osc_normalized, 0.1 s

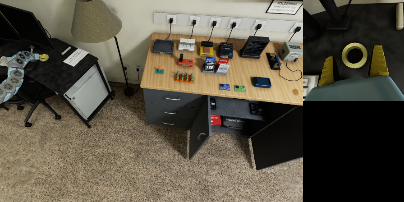R 836 -149 779, 70 -25 -67, -34 -94 0, 92. Base. Camera -604 -843 1843, 51 -13 -85, -29 -96 -2

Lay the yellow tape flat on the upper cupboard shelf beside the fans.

[0.025, -0.003, -0.034, 0.000, 0.000, 0.000, -1.00, 0.000, 0.000, 0.000]
